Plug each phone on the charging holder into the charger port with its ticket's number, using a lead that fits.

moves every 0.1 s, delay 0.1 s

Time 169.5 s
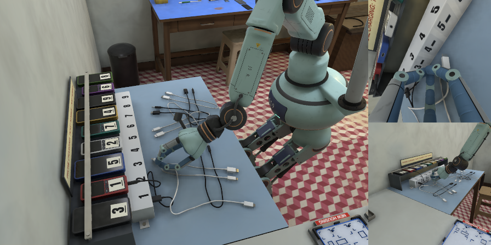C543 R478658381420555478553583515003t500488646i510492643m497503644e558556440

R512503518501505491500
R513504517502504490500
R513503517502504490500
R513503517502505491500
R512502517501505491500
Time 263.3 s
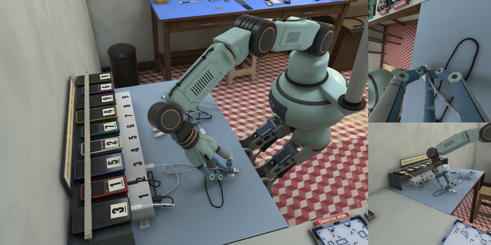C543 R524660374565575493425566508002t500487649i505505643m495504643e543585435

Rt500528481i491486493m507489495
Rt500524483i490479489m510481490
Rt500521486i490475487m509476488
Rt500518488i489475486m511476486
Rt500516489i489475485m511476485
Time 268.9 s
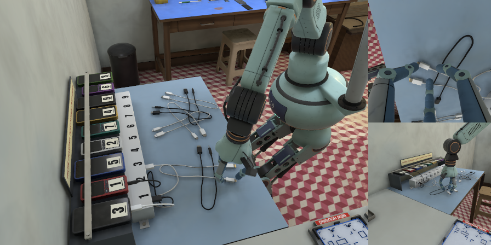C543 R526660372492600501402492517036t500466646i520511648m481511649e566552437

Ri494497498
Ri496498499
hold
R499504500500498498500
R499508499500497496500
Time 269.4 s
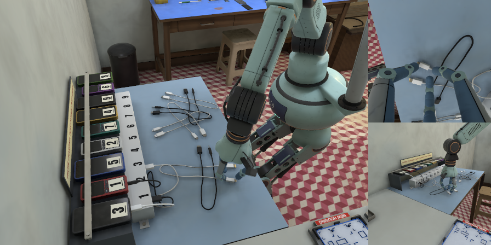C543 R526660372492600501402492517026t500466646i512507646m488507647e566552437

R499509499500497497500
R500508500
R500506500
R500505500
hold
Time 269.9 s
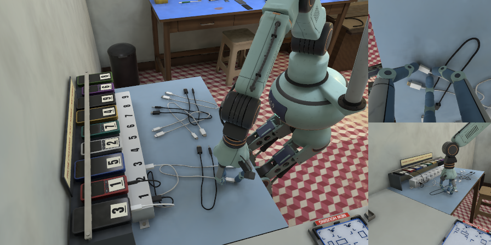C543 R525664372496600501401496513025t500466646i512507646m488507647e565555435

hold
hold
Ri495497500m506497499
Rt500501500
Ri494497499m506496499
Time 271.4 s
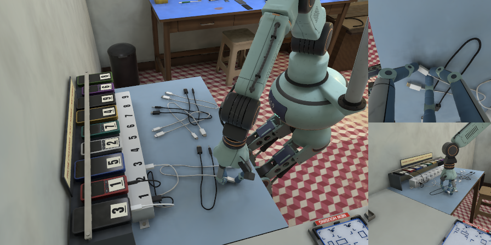C543 R526664372497600501401497513018t500466647i508503647m493504647e564555435

R495494501497500485500t500519493i477488484m522488484
R495493501497500483500t500515494m523489484
R495495500497501482500i477492485
R496496500497501481500t500506499m523493486
R496497500497500481500
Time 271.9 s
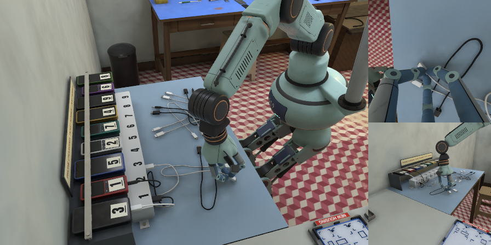C543 R524661372527596496405527513006t500482642i507497645m493497645e557562436

R496498500497500481500t500506498i477493485
R496499500497500481500t500507497i475493485m524493485
R497500500497500482500
R497500501497500484500
R498500501498500487500t500507497i475492484m525492484
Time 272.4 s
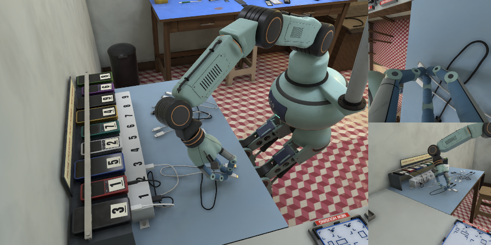C543 R523660372558581492419558511005t500483642i507497646m493497646e546578435

R499500500499500492500
Ri474492483m526492483
Rt500505498
Rm526493483
Ri473492483
Rt500505498m527492482
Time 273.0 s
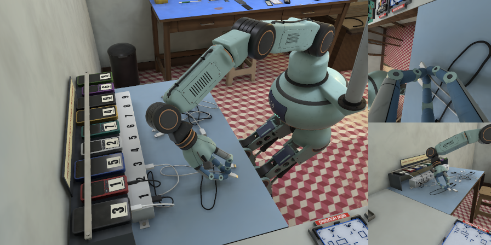C543 R523660372565575491425566510004t500486642i507496647m494496647e543587434

R499498500499502500500
R494485501498510501500t500506498i473492482
R488472502497519503500m528492482
R484467502496527504500
R482469502495532503500i472492481
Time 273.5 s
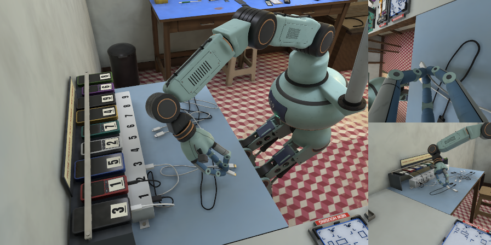C543 R520654372562576480426565519004t500486642i507496647m493496647e543577439

R481474502496534503500t500507497m528492481
R482479502497535502500
R482483502497535502500
R481486502497535502500
R481489501498535501500
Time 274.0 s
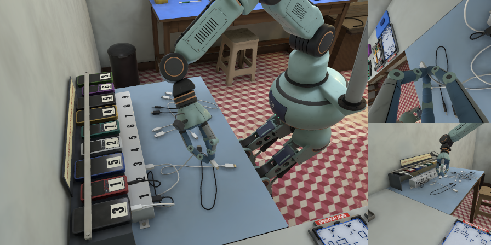C543 R510641371533575443447565555004t500486642i507496647m494496647e550553454

R481491500498535501500
R480492499498535501500
R480494500497535501500
R480496500497535501500
R479498499498535501500
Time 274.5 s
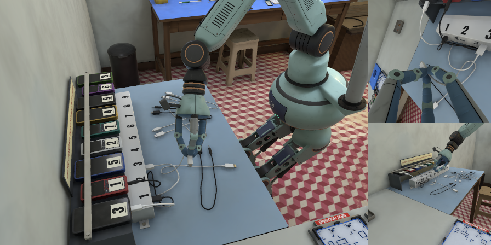C543 R498636371490572431491568573004t500486642i507496647m494496647e559542460

R478499497497535501500
R477501497496535501500
R476504497495535502500
R476505495493534504500
R474506494491533506500
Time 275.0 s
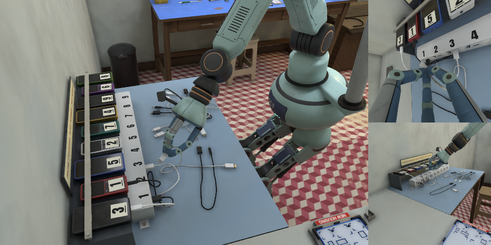C543 R485636371449568447535573559004t500486642i507496647m494496647e563541455

R473509493490532507500
R475512494491529506500
R478512494493524505500
R487508495496514504500
hold
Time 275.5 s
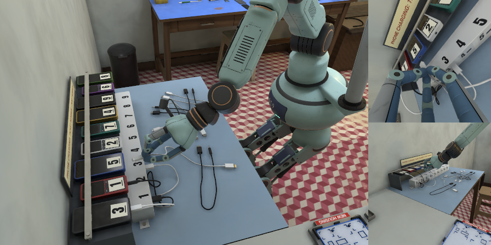C543 R470640369421555474551583521004t500486642i507496648m494496647e560553442

hold
hold
Rt500505502i487501494m511501495
Ri501505501m499505501
Rt500505501i500504500
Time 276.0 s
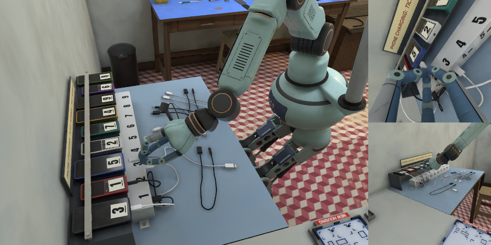C543 R469641368419554476551584518004t500487643i508497648m493496648e560555440

Ri498500498m501500499
Rt500502501i497497498m503498498
Rt500502501
Rt500503500i497499498m503499498
hold
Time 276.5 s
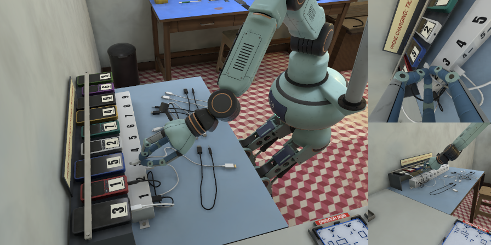C543 R469641368419554476551584518002t500491646i510501649m492500649e560555440

hold
R500501499499501505500t500502500i498500499m502500499
R500501499497503510500t500503500i498501499m501501499
R500501498496504512500t500503500i499502499m501501499
R500500498496503511500t500503500m501501499
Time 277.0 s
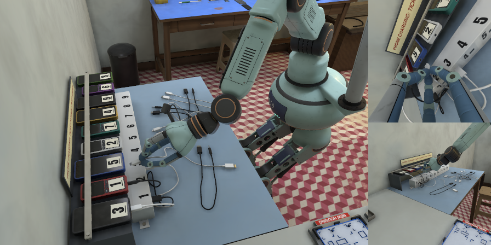C543 R469641368415547477545588515002t500493646i510503649m491502649e560556438

R500500498498502507500m501501499
Ri499500499m501501499
hold
hold
R498499500498499504500
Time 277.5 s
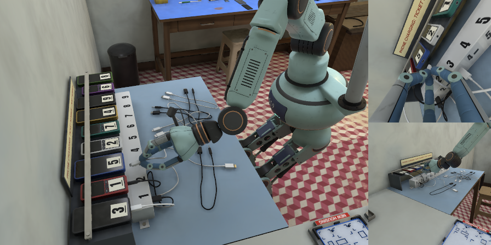C543 R469641367410537478536593511001t500496646i510505648m491504648e560559435

R497498500497499508500
R497498500496499510500
R498498499496498509500
R499499500498499506500
hold
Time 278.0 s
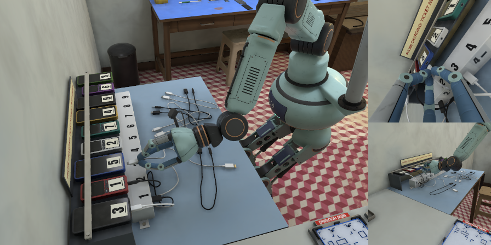C543 R468640367406525475524597506001t500496646i510505648m491505648e558562434

R500500500
hold
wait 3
R500500501
hold
hold
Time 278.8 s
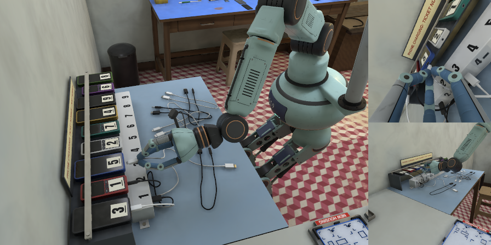C543 R468639367406523475522597506001t500496646i510505648m491505648e558562434

hold
R499500500496502502500
R498500500492503504500
R499500500494502503500
hold
hold
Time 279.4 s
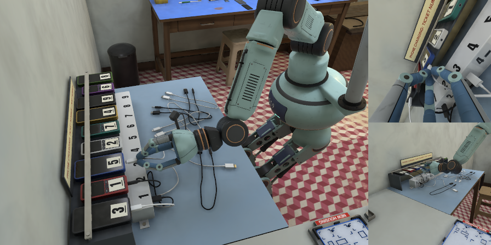C543 R467639368405518476519598498001t500496646i510505648m491505648e558564433

hold
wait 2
R499499500
hold
R498499499
R497499499t500501500i499500500m501500500
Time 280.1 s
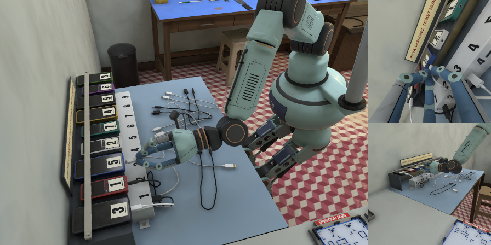C543 R467639368405518476519598498001t500496646i510505648m491505648e558564433

Rt500502500i500502500m500502500
R499500500t500503500
Rt500503500i500503500m500503500
hold
Rt500502500i500501499
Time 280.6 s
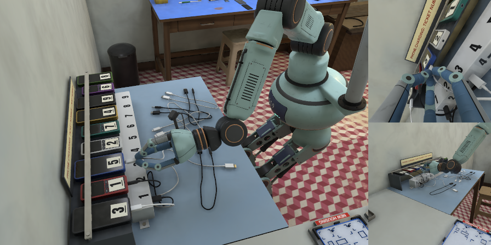C543 R466639367405518476519598498001t500499646i511508648m491507648e558565433

Rt500502500i500501499m499501500
Ri500503500m499503500
Ri500503500m499504500
Ri500503500
hold
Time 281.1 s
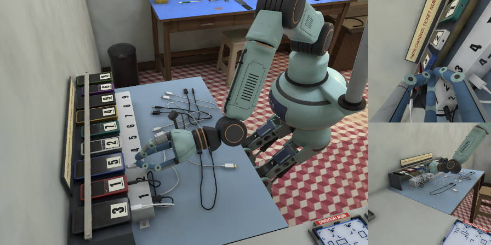C543 R466639367405518476519598498005t500501646i511511648m491511648e558565433

hold
hold
hold
R501500502501493494500t500484501i503496499m496496499
R502499503502486488500t500475501i513501499m486502499
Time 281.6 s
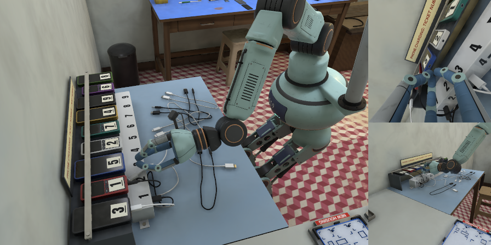C543 R466639367405519475520598498006t500500646i511512648m490512648e558565433

R503499506504481483500t500476500i513502499
R505501506506478480500t500484500
R507503506509478479500
R507504506512480479500t500497500
R505504505512484483500
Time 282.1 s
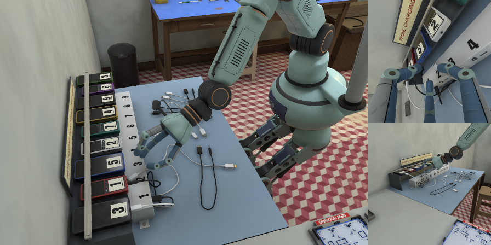C543 R470641369430551449547586522039t500472647i524513647m476514647e557551447

R503503503510488489500
R501503503509490491500
R501503502508491491500
R502505500510488490500
R502507500515483487500
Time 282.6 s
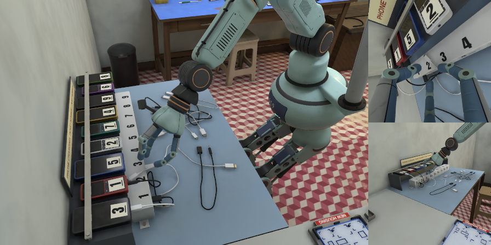C543 R472643371454573449555569548040t500472647i524514647m476514647e555550452

R499510501519483487500
R495511501519487490500
R496509500514493494500
hold
hold
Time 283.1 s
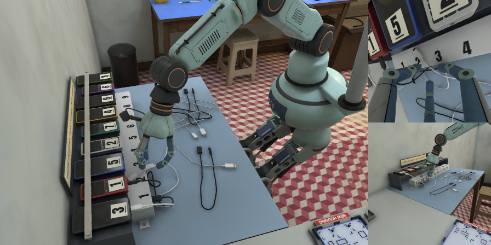C543 R471648372477591466551541576040t500472647i524514647m476514647e548561447

R500499501500500500500
R500500500
Rt500492500i495498501m505497500
hold
Ri495497500m506497500
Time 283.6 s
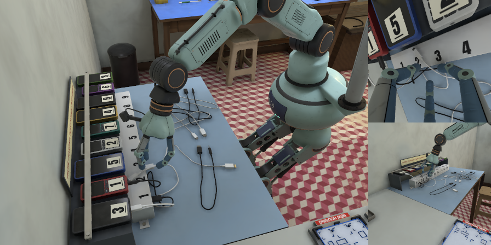C543 R471648372477591466551541576040t500468647i523513647m478513647e548561446

Ri493496499m506496500
hold
hold
hold
hold
hold
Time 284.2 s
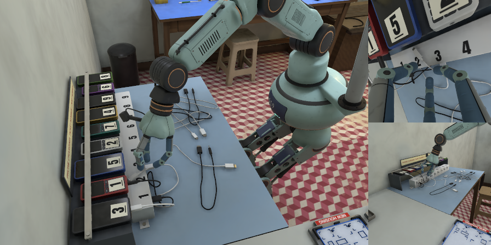C543 R471648372477591466551541576031t500464647i515509646m485508647e548561446

hold
R500506501497499503500
R501512502494499505500
R501512502495500504500
R500510501
R500507500
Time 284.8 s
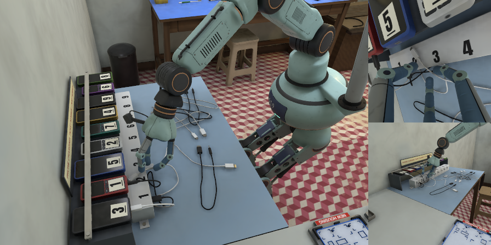C543 R471652373473588460548548573031t500464647i515508646m485508647e548560448

R500505500
hold
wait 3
R501501499
hold
R500501500
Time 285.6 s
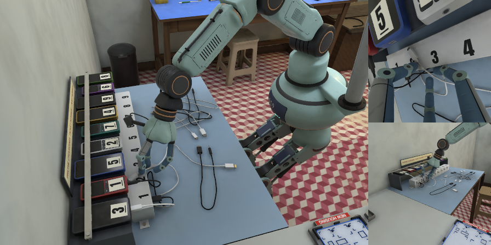C543 R471654373473588460548548573031t500464647i515508646m485508647e548560448

hold
hold
Ri495497500m505497500
Ri494496499m507496498
Ri493496498m508496497
Ri492496497m509495496
